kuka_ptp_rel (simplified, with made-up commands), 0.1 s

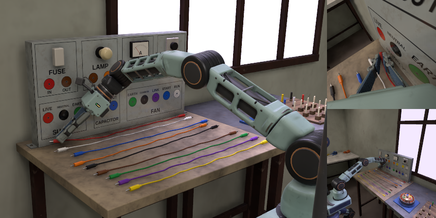R joints -8 60 -7 47 54 62 -85, 772 251 38, 26 67 -70, 93 -37 -1, 10. Torso joints 220. Base. Camera -421 831 504, 74 -62 -28, -64 -77 2

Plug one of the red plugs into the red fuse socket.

PTP_REL {A1 -0.97, A2 -5.17, A3 0.22, A4 8.16, A5 0.94, A6 -4.04, A7 -0.69}
GRIP(0.0)
